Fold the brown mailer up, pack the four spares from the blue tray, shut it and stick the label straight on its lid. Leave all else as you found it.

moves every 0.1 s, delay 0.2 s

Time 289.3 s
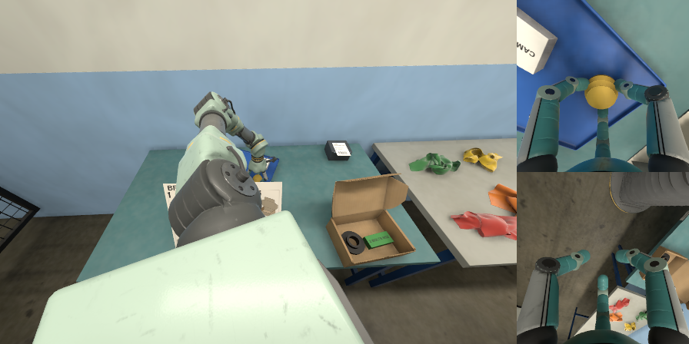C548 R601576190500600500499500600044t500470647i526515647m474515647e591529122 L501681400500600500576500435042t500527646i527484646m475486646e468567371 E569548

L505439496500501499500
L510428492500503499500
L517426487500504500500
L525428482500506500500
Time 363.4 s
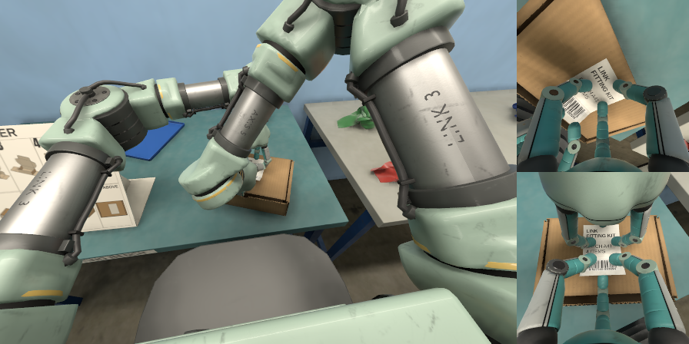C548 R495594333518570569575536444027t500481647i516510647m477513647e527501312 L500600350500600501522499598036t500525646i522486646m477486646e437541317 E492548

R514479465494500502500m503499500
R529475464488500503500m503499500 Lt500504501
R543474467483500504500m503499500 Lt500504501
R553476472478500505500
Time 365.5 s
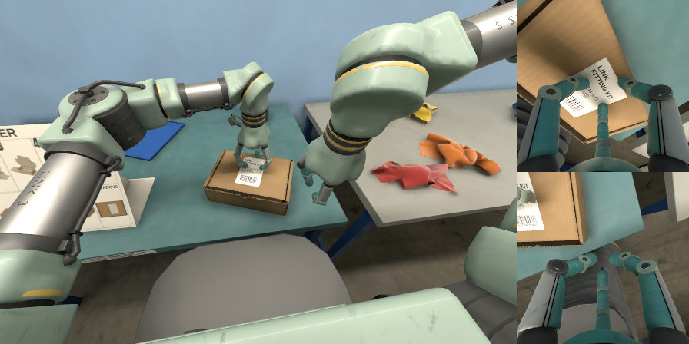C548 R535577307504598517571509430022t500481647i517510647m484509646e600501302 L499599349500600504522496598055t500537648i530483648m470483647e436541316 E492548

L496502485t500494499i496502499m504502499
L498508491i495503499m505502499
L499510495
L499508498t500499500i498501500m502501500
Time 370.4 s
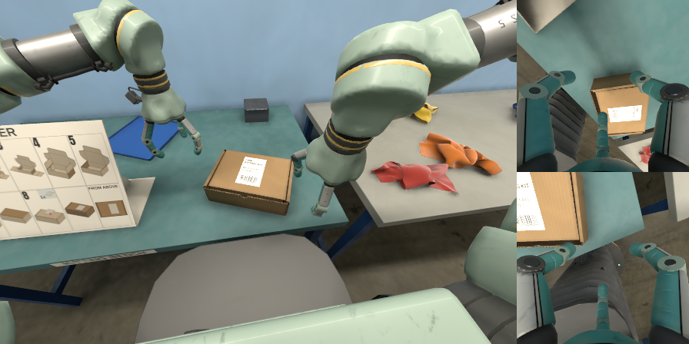C548 R535576307504598517571509430088t500448647i545526647m455526647e600501302 L449576342500600500487500599089t500552647i545474647m454473647e396526297 E492548

hold
hold
hold
hold
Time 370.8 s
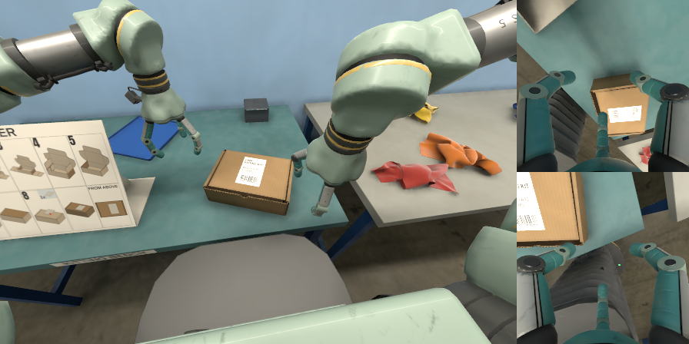C548 R535576307504598517571509430088t500448647i545526647m455526647e600501302 L449575342500600500487500599089t500552647i545474647m454473647e396526297 E492548

hold
hold
hold
hold
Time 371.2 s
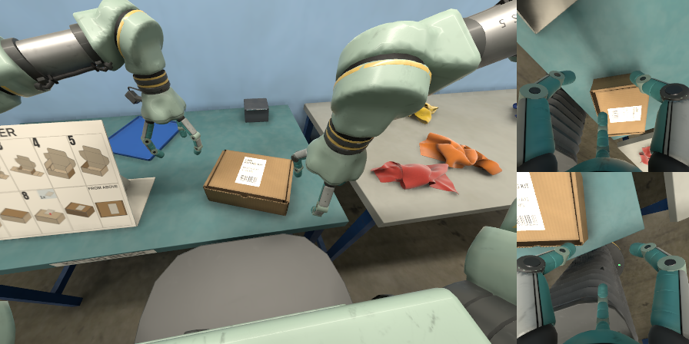C548 R535576307504598517571509430088t500448647i545526647m455526647e600501302 L449575342500600500487500599089t500552647i545474647m454473647e396526297 E492548

done
